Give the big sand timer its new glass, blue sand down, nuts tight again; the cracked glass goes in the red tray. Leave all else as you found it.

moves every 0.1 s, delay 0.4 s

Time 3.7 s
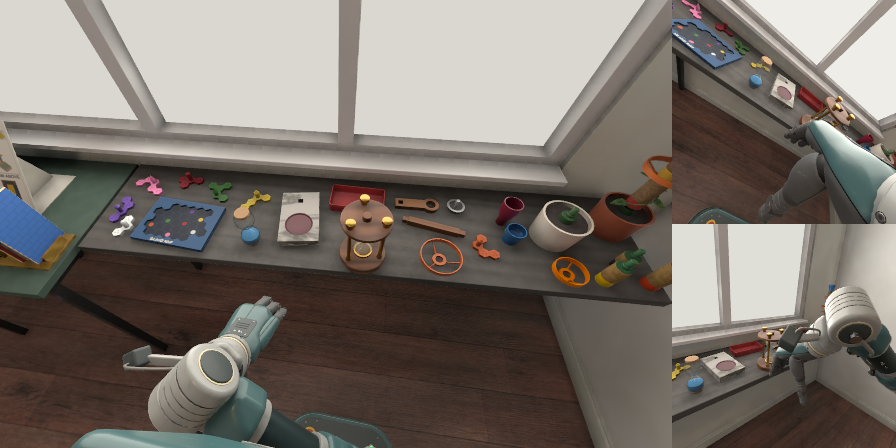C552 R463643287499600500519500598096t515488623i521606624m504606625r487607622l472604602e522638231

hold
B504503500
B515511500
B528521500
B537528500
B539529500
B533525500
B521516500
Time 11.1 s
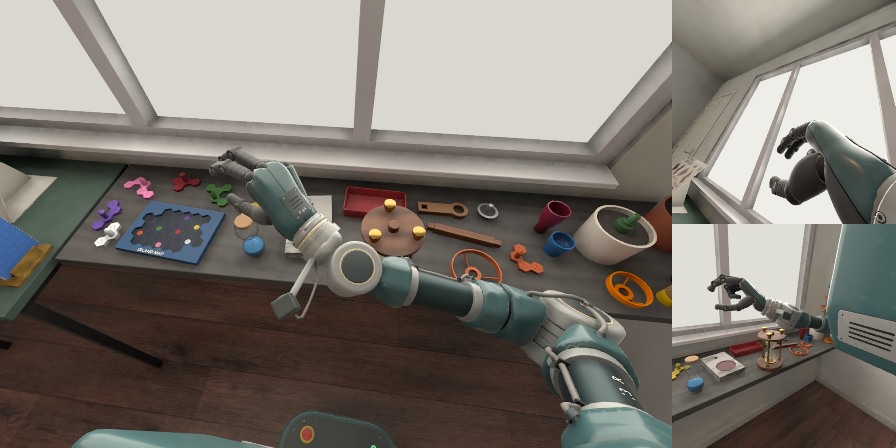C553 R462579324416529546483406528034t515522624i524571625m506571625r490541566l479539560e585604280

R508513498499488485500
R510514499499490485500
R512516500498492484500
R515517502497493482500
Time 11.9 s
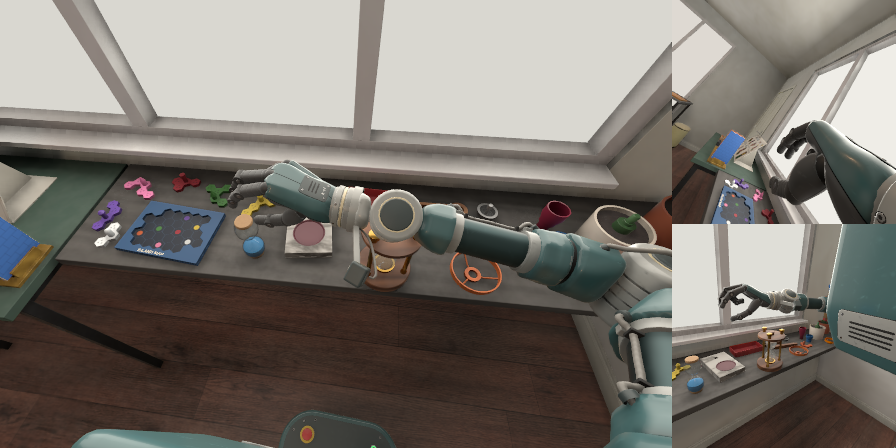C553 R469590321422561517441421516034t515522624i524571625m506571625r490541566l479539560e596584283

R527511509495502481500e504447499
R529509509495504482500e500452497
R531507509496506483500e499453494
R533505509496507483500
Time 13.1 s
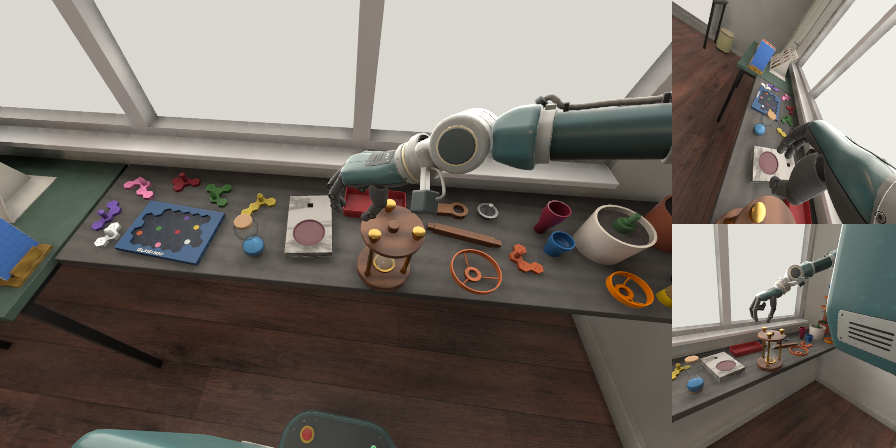C553 R514602332491600502411491544034t515522624i524571625m506571625r490541566l479539560e600521277

hold
R498500499500500500500
hold
hold
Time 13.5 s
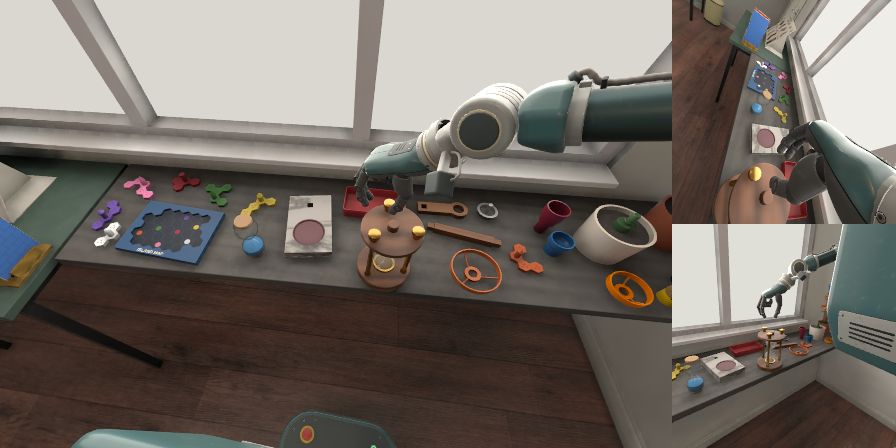C553 R522601333500600500414500551034t515522624i524571625m506571625r490541566l479539560e600518274

R498500499
R497500498
hold
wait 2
R499501499500506500500
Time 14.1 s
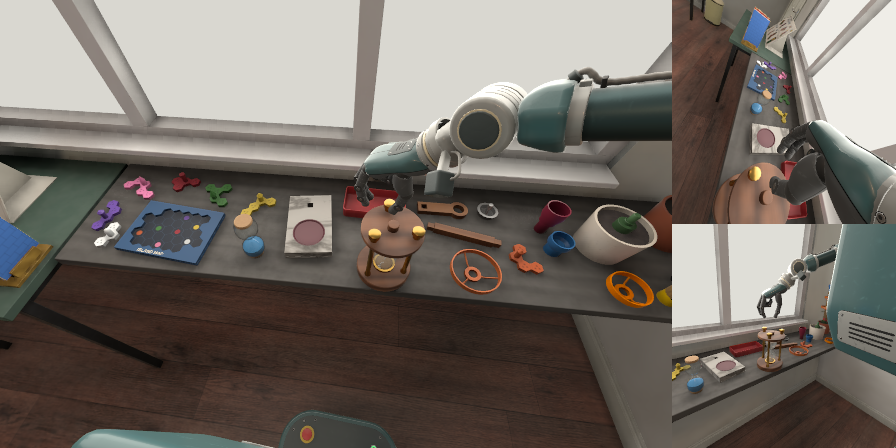C553 R521601333500600500414500551034t515522624i524571625m506571625r490541566l479539560e600518274

R498502499500512500500
R497503499500514500500
R498503499500515500500
R499503499500515499500e468467499
R499502499500515499500e479481500
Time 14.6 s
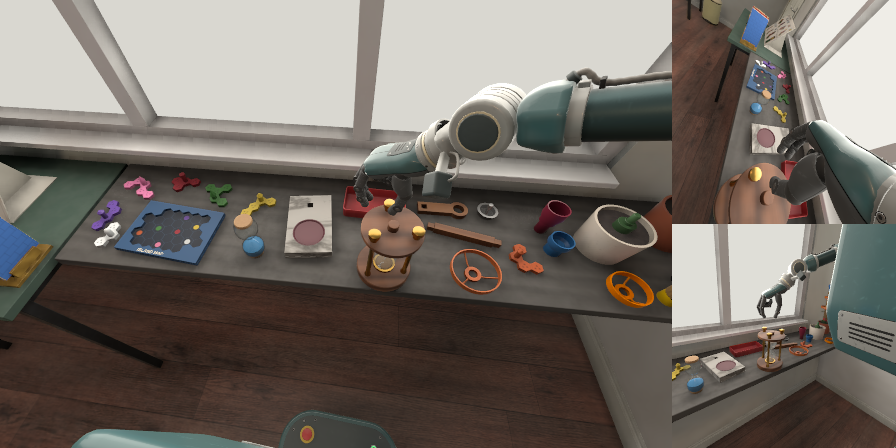C553 R521601333499600500417500556034t515522624i524571625m506571625r490541566l479539560e597513274

R499503498500515500500e499500502
R500503498500515501500
R500503499500516501500e520523505
R498502499500516500500e519526506
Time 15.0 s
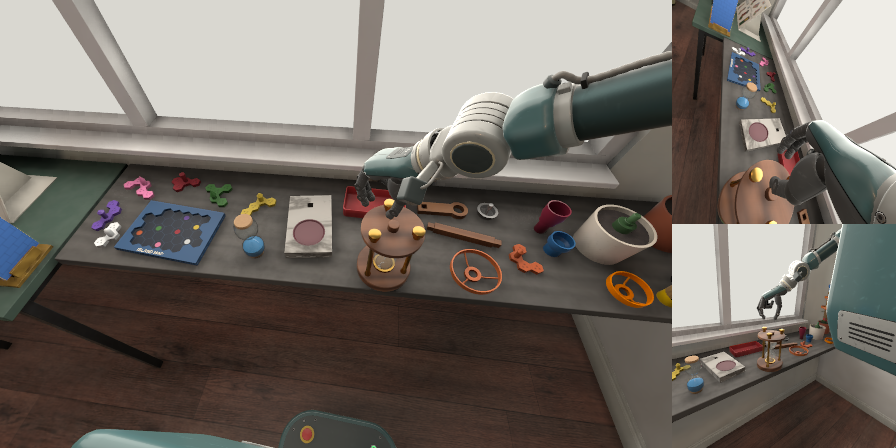C553 R521602333500600500429500571034t515522624i524571625m506571625r490541566l479539560e587502274

R498503499500521500500e516530510
R498504499500530500500e512535516
R499505499500537500500e498526521
R499505499500540500500e481509524
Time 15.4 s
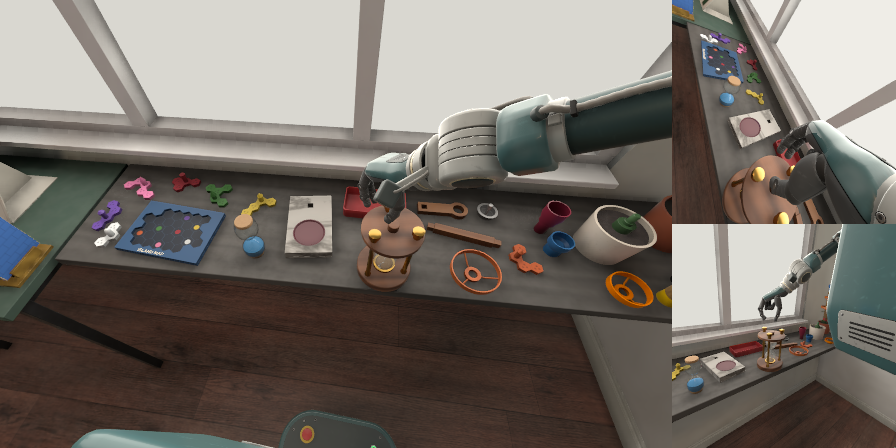C553 R522604332500600500450500587034t515522624i524571625m506571625r490541566l479539560e592509275

R497504499500540500500e469500525
R498504499500540500500e467499523
R499505499500540500500e466500522
R499504499499540500500e467502521
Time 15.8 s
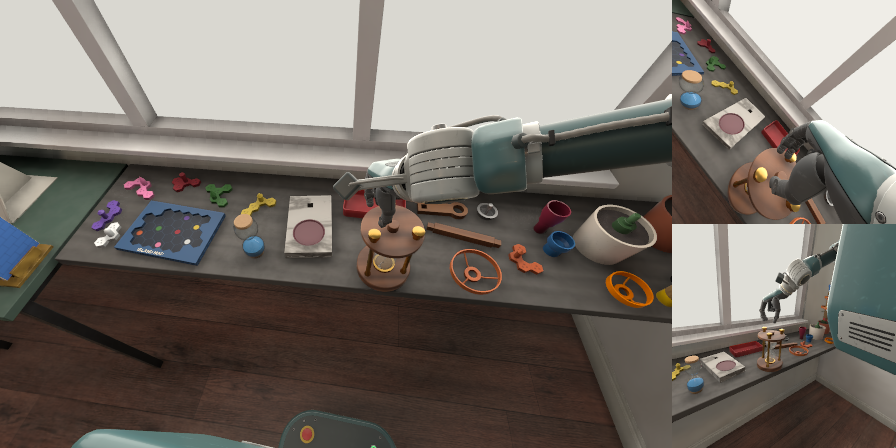C553 R521606333500600500494500600034t515522624i524571625m506571625r490541566l479539560e591518284

R499504498499540500500e468505519
R499504499500539500500e471508516
R499505499500539500500e475511515
R498505499500540500500e477513514
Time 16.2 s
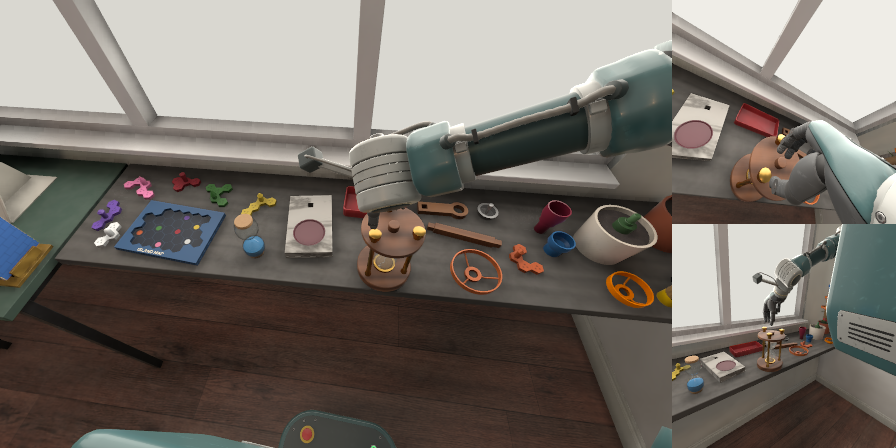C553 R522608333499600500552500585034t515522624i524571625m506571625r490541566l479539560e577519293

R498505499499540500500e481513512
R498505499499539500500e482510509
R499505499500535500500e485508507
R498505499500529500500e487503504
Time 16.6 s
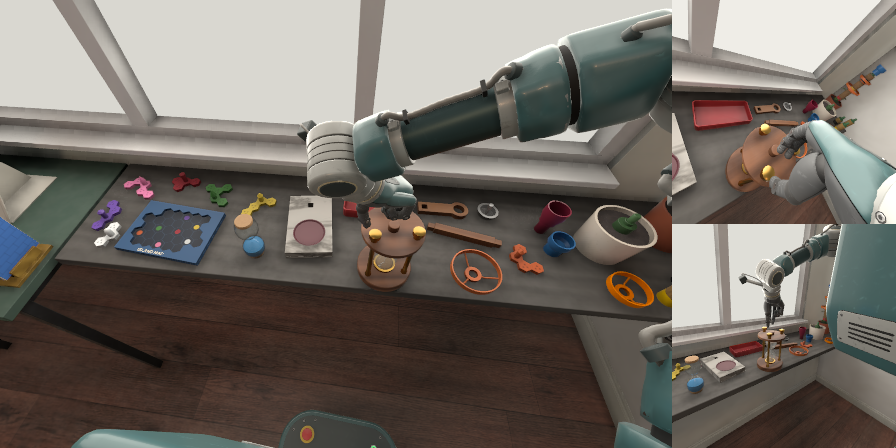C553 R522610332500600500591500541034t515522624i524571625m506571625r490541566l479539560e566523300

R498506499500525500500e470478497
R499504500501519500500e463467492
R498500500501510500500e478481494
R499500499
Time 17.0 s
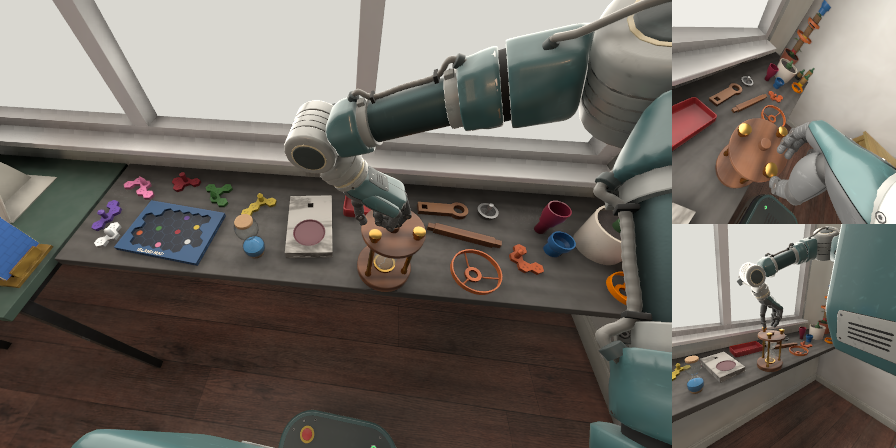C553 R522612332500600500599500487034t515522624i524571625m506571625r490541566l479539560e560526303

hold
hold
hold
R500504497t500501500i500498500m500498500e497499500
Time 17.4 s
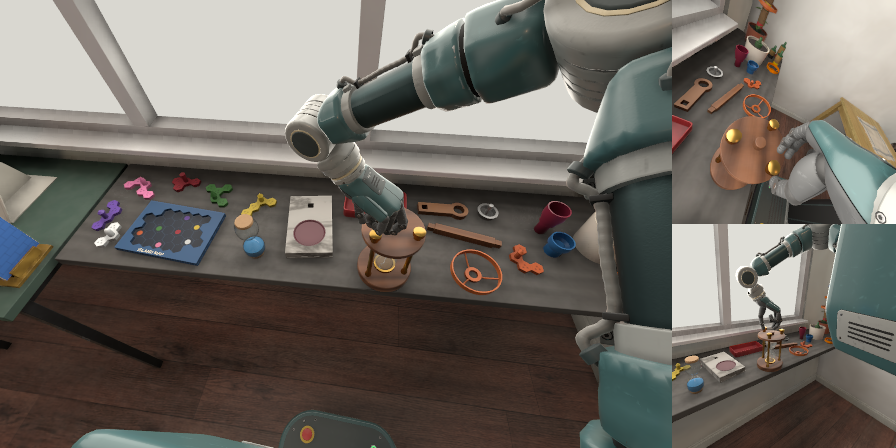C553 R522613332501600500593499464034t515522624i524571625m506571625r490541566l479539560e550517301

R501510495t500504499m500498499l500500499e494499500
R501513496t500501500i500499500m500499500l500500499e492501501
R501513497l501500500e492503502
R500511498l500500501e494504502
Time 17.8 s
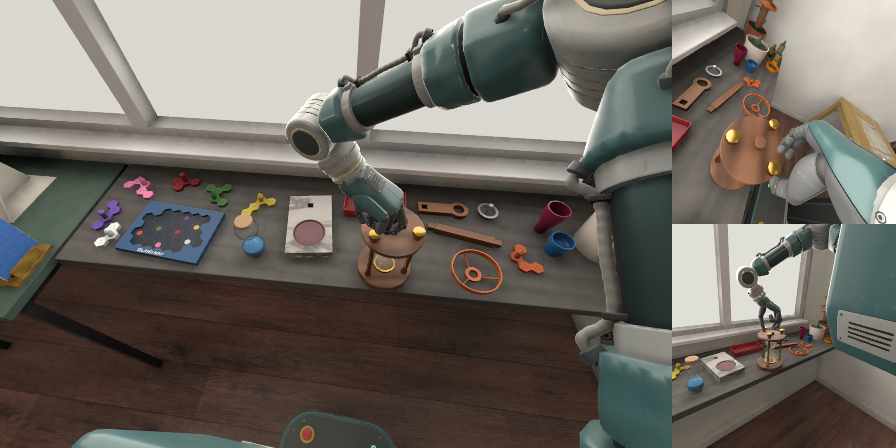C553 R522613332500600500593500464034t515522624i524571625m506571625r490541566l479539560e550517301

R499509499e496504502
R499505499
hold
hold
